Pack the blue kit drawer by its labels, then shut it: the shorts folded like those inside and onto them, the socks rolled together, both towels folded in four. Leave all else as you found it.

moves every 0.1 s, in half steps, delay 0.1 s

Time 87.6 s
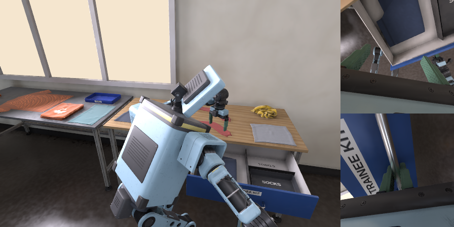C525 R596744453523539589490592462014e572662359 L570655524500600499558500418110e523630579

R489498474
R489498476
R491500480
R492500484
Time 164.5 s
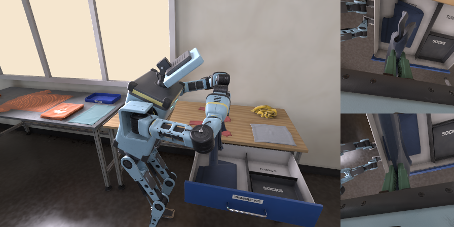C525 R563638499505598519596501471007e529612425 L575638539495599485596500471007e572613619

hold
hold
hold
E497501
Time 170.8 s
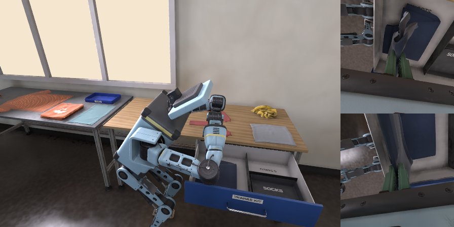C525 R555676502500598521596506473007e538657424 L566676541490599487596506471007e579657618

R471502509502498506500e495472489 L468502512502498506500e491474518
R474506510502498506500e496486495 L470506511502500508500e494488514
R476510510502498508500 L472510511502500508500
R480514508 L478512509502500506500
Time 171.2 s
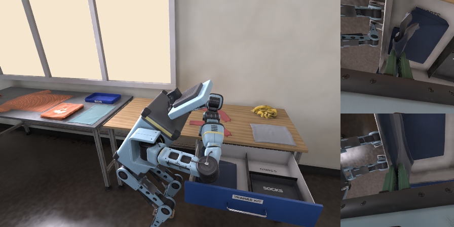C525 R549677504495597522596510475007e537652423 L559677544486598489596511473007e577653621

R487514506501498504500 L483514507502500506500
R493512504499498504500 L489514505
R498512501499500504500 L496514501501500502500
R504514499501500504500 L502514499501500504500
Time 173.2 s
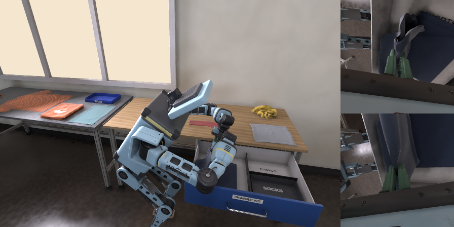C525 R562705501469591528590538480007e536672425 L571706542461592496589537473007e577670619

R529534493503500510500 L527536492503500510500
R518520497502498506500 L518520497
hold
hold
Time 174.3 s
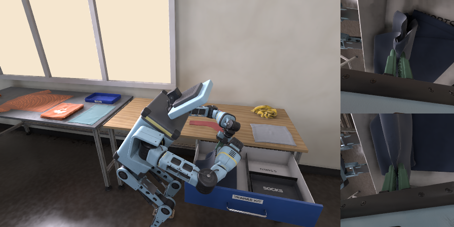C525 R567712500463588529588543482007e536675428 L577713540455589497586543474007e578673615

R494486500501500502500 L494486500
R490480503 L490480503501500502500
R487476504501500502500e503486495 L487476504
R482474503501500504500 L482474503501500502500
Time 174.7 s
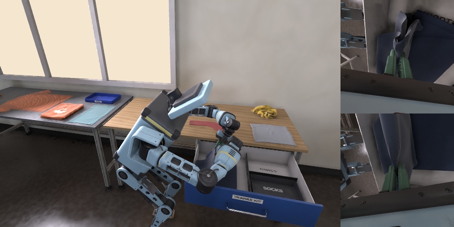C525 R565708500462588530588544482007e537674427 L575709541454589497586544474007e578671616

R478474505 L478474505501500504500
R475474506 L476476505
R475478506501500502500 L473478506501502504500
R471482507501500504500 L471482507
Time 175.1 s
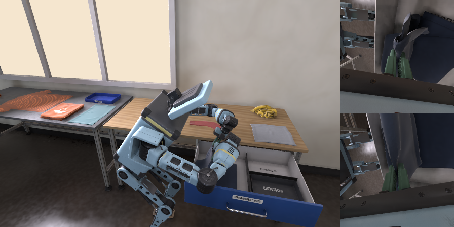C525 R560703502461587530587545482007e536672426 L569703542452588498585546474007e577670617

R470484505 L471486507501500504500
R472488505499500504500 L473488506
R475494506 L475492506
R481498506501498502500 L481496506501500502500
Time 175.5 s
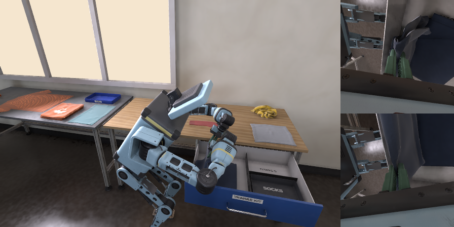C525 R554701503459586530586547482007e535672425 L563701543451587498584547474007e577669619

R488500502 L489500504
R500502500501500502500 L500502500
R511504496 L510504497501500502500
R520506496 L518506497
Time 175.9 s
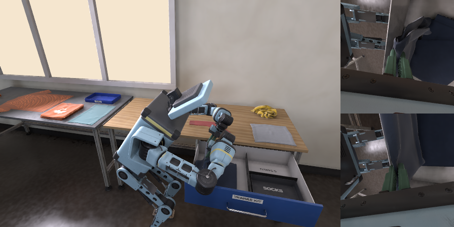C525 R553701503458586530586548482007e535673425 L563701543450587498584548474007e577670619

R524508495 L524508495
R527510494 L527510494
R529510493 L531512492
R533512492 L535514491e505496490
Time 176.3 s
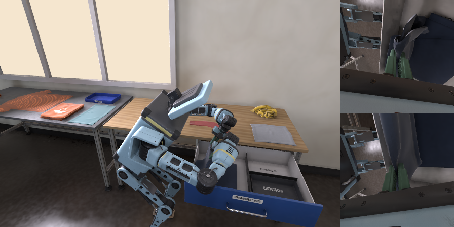C525 R558703502458586530586548482007e536673426 L568703542450587498584548474007e577670617

R535514491 L535516491e507494487
R535516491 L535516491e507490487
R535516491 L535516491e508488485
R535516491 L537514491e508490485
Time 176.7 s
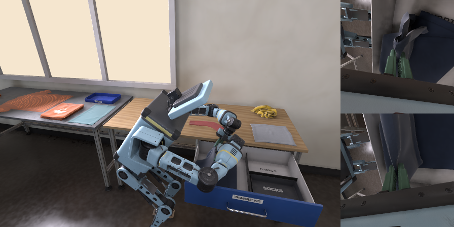C525 R567707500458586530586548482007e538673429 L577707540450587498584548474007e579669614

R535516491 L535516491
R535516491 L534518494
R533518492 L534518494
R531518492 L531518492
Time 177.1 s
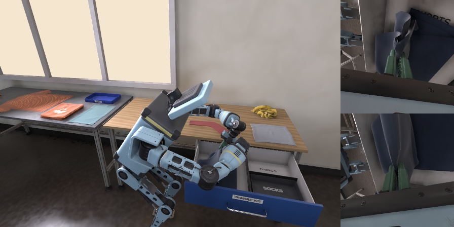C525 R574710498458586530586548482007e539673432 L584710538450587498584548474007e580669611

R529516493e507494515 L529516493
R524514495e506494513 L525514494
R520512496e505496511 L522512495
R516512497 L515512495
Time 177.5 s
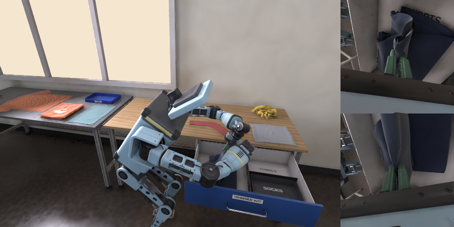C525 R580714496458586530586548482007e541673436 L590714537450587498584548474007e581670606

R512506498 L511508496
R506502498
hold
hold
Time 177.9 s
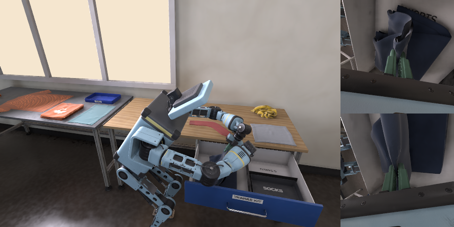C525 R582715496459586530586548482007e541672437 L592715536450587498584548474007e581670605

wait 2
R504504499 L506504498
R510508497502500499500 L511508496
R516514497501500497500 L516512497
R520516496 L518516497
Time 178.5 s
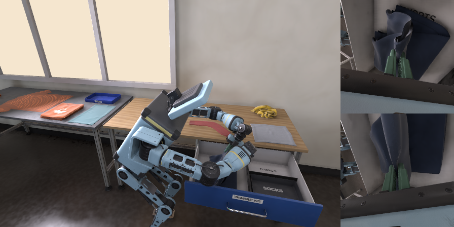C525 R584716496459586531586547483007e542673438 L593717536450587498584548474007e582671603

R522520495501502497500 L522522495
R525526494501502496500 L525524494
R525528494501502496500 L527528492
R524530495501500496500 L525530492
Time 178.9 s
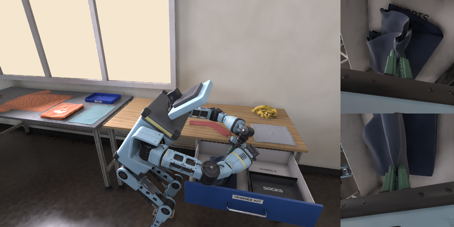C525 R588721495461587531587545482007e542674440 L598721535450587498584548474007e582672600

R522532495501500496500 L524532495
R519534494500502494500 L522532495
R518534497500502494500 L520534496
R516536497503502495500 L518534497
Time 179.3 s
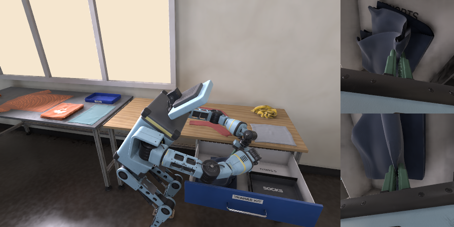C525 R593728493465588532589542482007e543676444 L603728533450586498584548474007e582674595

R516536497503502495500 L513536496
R511534496501500496500 L511536496
R508530500501500496500 L510532497
R508526498 L508526500
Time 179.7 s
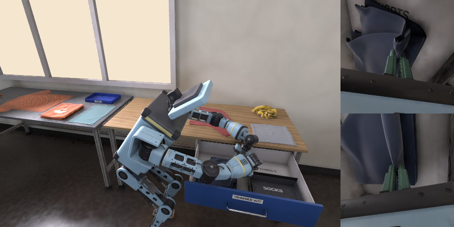C525 R596736493468589533590539481007e543678447 L606736533450587498584548474007e582677590

R506520498499502498500 L504520499
R502516499 L502516499
R500510500499500498500 L502510499
R500506500 L500504500
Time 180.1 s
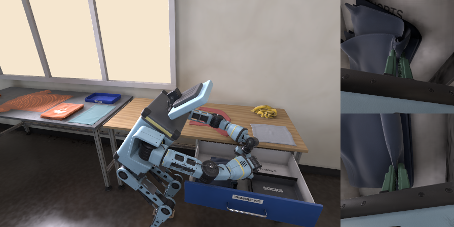C525 R598740492470589533591537481007e542680448 L608741532450587498584548474007e581679587

hold
hold
R506504498499502496505 L504502499499500496505
R511504496497502490517 L510500497498500492517
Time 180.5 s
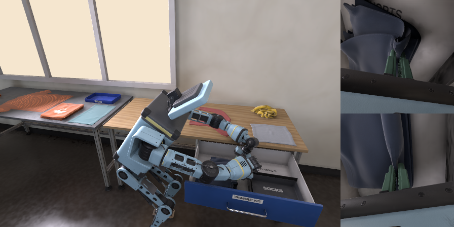C525 R598740492472590533591536481013e542680448 L608741532451587498585547474009e581679588

R513502496496502489500 L511498496497500490500
R513498496497500490512 L511496496496500489513
R513498496497500490500e501488491 L512496498498500488500
R514498498499502490500e498492488 L514496498498498488500
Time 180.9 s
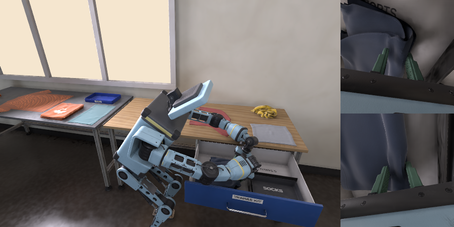C525 R601740491478592531593529480036e542680446 L610740532458590496588540473036e582678589

R515496495498502488500 L513496496496498487500
R515496495496502487500 L515496495495498483500
R516494497496502487500 L515496495494500481500
R518494497496502487500 L518496497495500478500
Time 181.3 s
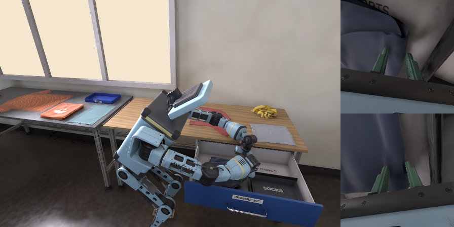C525 R604739491488595529596519478036e541679443 L614740531470595493593527473036e582677594

R517494495496502489500 L518496497495498478500
R517494495498502488500 L518496497493498479500
R518494497498502486500 L515496495493498479500
R516490497496502487504 L515490495494498481504
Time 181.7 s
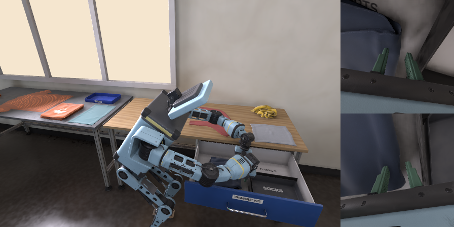C525 R608738490497596528597510476036e541678441 L618739530485598489596512474036e581676598

R513472496 L513472496
R511452496 L512450498499500496500
R506442498 L506442498
R498440501 L500440500
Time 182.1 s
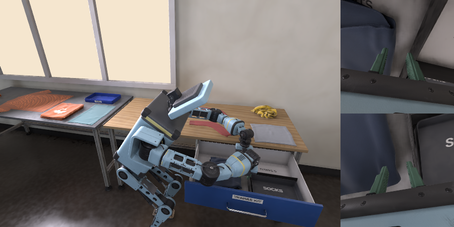C525 R611729489501597526597505475040e542674440 L620729529492599487596504474040e582672601

R496440501e505466488 L496440501
R496442501 L498442501
R496446499 L498454501
R497452497 L498464501
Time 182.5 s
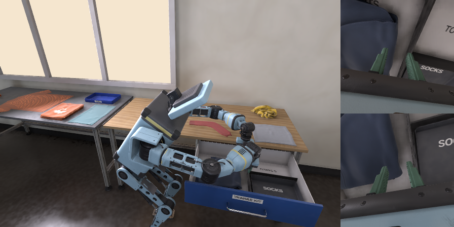C525 R610716489501597526597505475040e542667437 L620717530492599487596505474040e583667602

R494456495498506501500 L498470501500504500500
R492456494498514501500 L501470502501508497500
R486458490497522503500 L499472503501512497500
R483462486497528505500 L497470503499516496500e502478506
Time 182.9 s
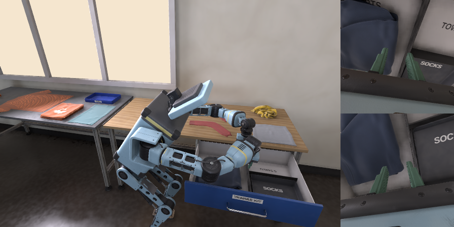C525 R608707488503597525595505468040e542664435 L619711530492599488595504470040e583664603

R481464485497530505500 L497470503499518496500
R476466484495530506500 L495472504501518496500
R475470481495530506500e487480471 L493472504501518496500
R472472477497530505500 L494472506500518494500
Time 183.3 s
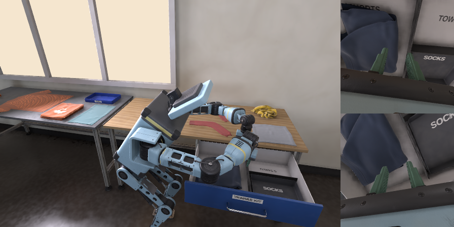C525 R603699484505598521583508444040e540659428 L618704531494599488590500456040e583659604

R469476476497530505500 L494472508500518494500
R468478477495530504500 L492474509501518496500
R468480477495530504500 L488474510499518496500
R468482477497530505500 L487476510499518496500
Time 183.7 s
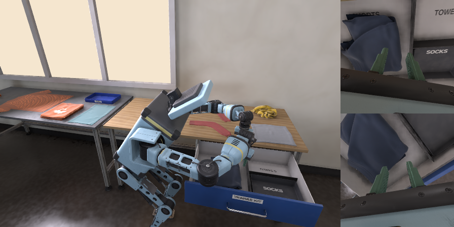C525 R597694480507598517569508428040e537657422 L617699532497599489583496445040e583657606

R465484475497530505500 L487478512501518496500
R464486473495530506500 L485478513501518496500
R465486475495530506500 L483478514501518496500
R463486476497528505504e479486473 L484480516501518496504
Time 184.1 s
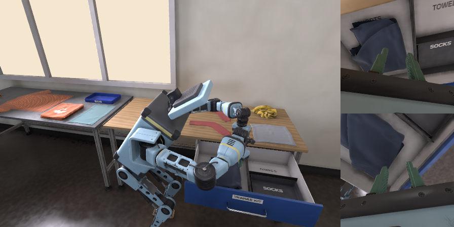C525 R588690473507599512547508412040e532655414 L613693536500599489574493433040e582655611

R463488476497528505500 L484482516501518496500
R464488473495530506500 L482484516501518496500
R464488473495530506497 L482484516499518496497
R465488475497530505500 L482484516499518496500
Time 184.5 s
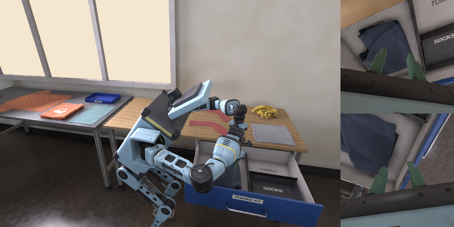C525 R581688468506599509529507404044e528653410 L609689539502599489564491424044e580653614

R465488475497530505500 L480484517501516496500
R464486473495530504500 L481484514501516496500
R465486475495530504500e476476478 L483484514501518496500
R466486479497528505500e474464479 L483484514501518496500
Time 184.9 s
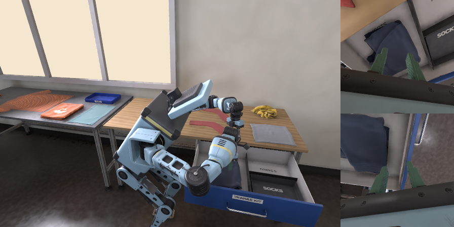C525 R572685462504600505503504400041e521650404 L605685543504599489552488415041e578652619

R469486480497524505500e478470484 L485484513499514498500
R473486481497522503500 L487484512499514498500
R476488482497522503500 L488486510501512496500
R478488484497520505500 L490486507501510497500
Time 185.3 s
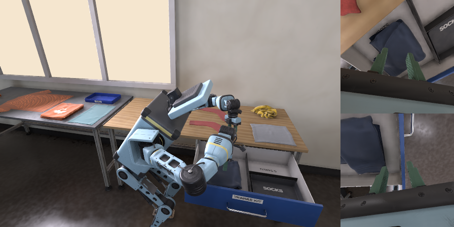C525 R565682458502600502484502401041e517645400 L602682545506599488542487410041e577651623

R481488487499516503500 L492488507499510498500
R484490490499514503500e484480490 L494490506499510498500
R487492492499512503500e487474493 L495490506499508498500
R489492493498510501500e488480495 L497492503499506498500
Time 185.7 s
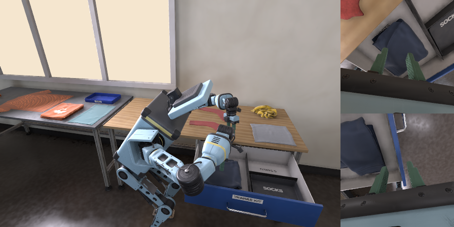C525 R562679456500600501474501404041e514643398 L600680546507599488536486408041e576650624

L499496503
R497498499
R500500500501500502500 L500500500
hold
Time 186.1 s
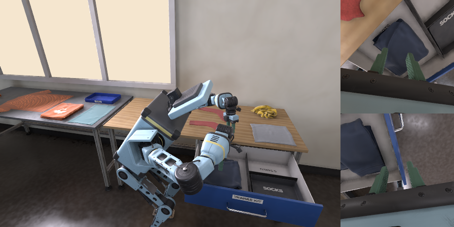C525 R561679455500600500471500404041e513641398 L600679547507599487534486407041e576650624

hold
R500498500 L500498500
R500490500e503506501 L500490500e501498496
R500476500499500498500e508510504 L500476500e501498491
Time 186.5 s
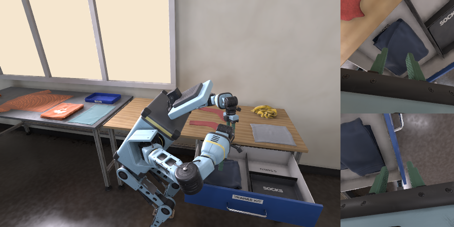C525 R561678455500600500471500404041e513641398 L600678547507599487534486407041e576650624

R500464500e506500506 L500462500e501488489
R500452500e507488508 L500452500e501478489
R500446500e507484510 L500446500e502474487
R500454500e507484508 L500454500501500497500e501474489
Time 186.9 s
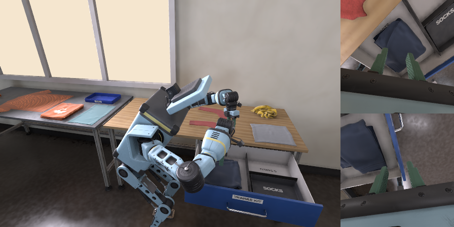C525 R561669455501600500471500404041e515640399 L600669547507599487534486407041e576647622

R500466500e502482506 L500468500e498476494
R500466500e502480506 L499466498500500500500e496474495
R500458500e502474508 L500458500e496466495
R500460500e500474508 L500458500e496466495
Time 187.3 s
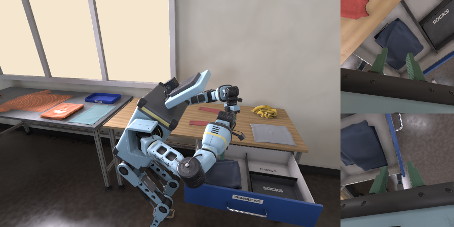C525 R561658455500600500471500404041e516634401 L600658547508599487534486407041e576639620

R500462500e500478508 L500462500e496468495
R500468500e500482508 L500468500e494472495
R500482500e497486505 L500482500501500502500e495482497
R500496500501500502500 L502498499e497496499
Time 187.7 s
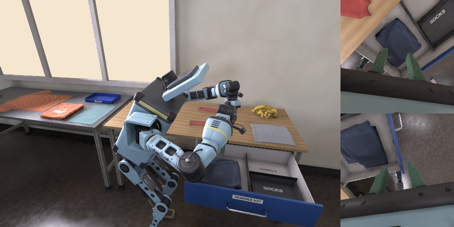C525 R561652455501600500471500404041e516631403 L600652547508599487534486407041e575634620

Le501504496
R502500499
hold
L498498501
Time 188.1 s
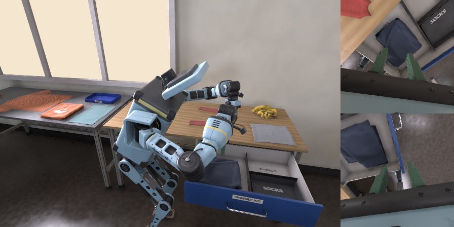C525 R561652455500600500471500404041e515630403 L600652547507599488534486407041e575634619

B500501502
B503503511
B506507526
B509511541
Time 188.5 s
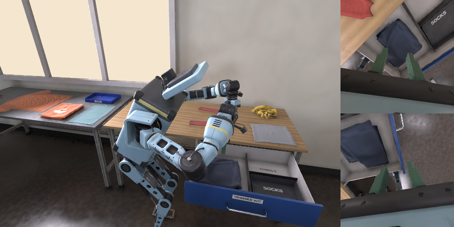C525 R565652459500600500474500403041e522630406 L601652553507599488537486408041e573634624

B512515554
B514518563
B515519567
B515519567
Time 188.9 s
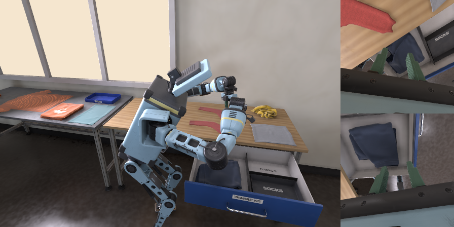C525 R585652486500600500493500400041e552630425 L602652584509599490554486417041e561634649

B514517564
B512515556
B510512545
B507508531
